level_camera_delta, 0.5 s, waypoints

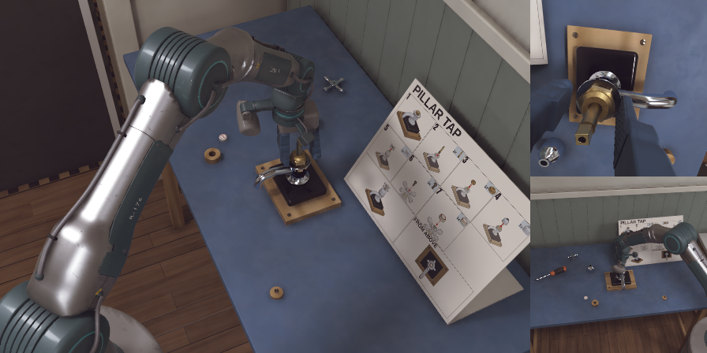R 43 1064 946, 1 100 1, -98 1 -21, 52. Base. Camera 2000, -1 77 64, 100 1 0

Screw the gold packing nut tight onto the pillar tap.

R510500492499443500500
